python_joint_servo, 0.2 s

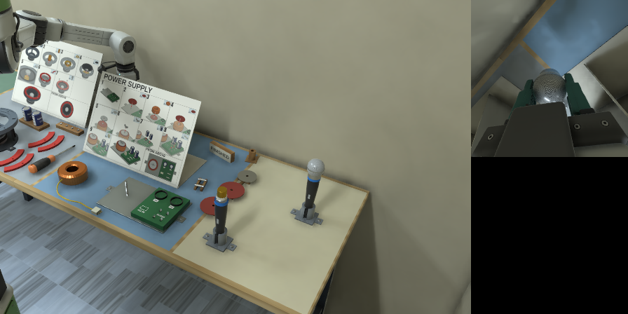R joints -14 80 108 59 -90 -70 14, 885 -189 957, 1 0 -100, -88 -48 -1, 49. Torso joints 568. Base. Camera -704 -569 1808, 82 -3 -57, 0 -100 5
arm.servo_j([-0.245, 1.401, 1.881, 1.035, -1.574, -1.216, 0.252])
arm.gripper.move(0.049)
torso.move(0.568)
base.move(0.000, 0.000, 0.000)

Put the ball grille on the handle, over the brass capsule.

arm.servo_j([-0.273, 1.487, 1.843, 1.112, -1.616, -1.292, 0.224])
arm.gripper.move(0.040)
torso.move(0.567)
